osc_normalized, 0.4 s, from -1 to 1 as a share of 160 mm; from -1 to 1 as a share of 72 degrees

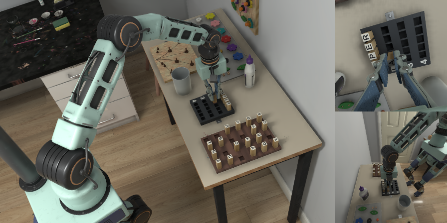R 602 165 65, -1 -1 -100, -96 26 0, 13. Base. Camera 95 -621 1126, 23 60 -76, 83 -54 -17

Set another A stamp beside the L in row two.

[0.002, 0.000, -0.053, 0.000, 0.000, 0.000, 0.89, 0.000, 0.000, 0.000]
